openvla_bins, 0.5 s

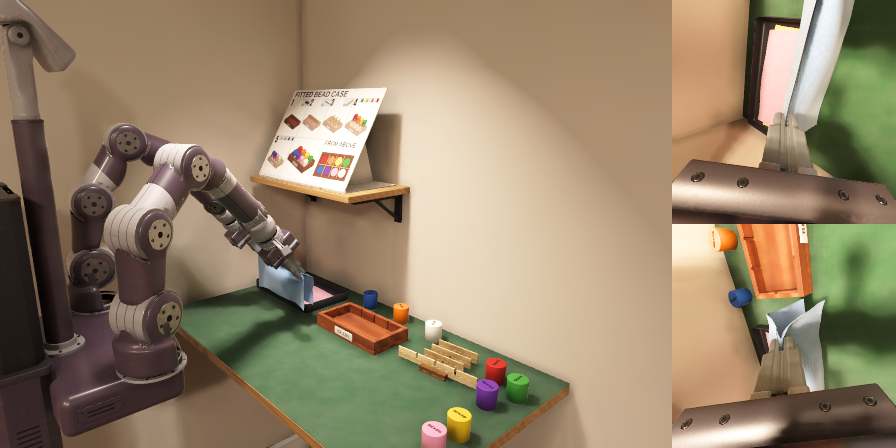R -105 130 1352, 46 68 57, -61 71 -35, 3. L -220 82 1480, 48 66 58, -60 72 -34, 2. Base. Camera 613, 0 -97 -24

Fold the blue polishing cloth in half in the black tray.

124 119 165 133 130 120 0 124 119 165 133 131 122 0 128 128 128
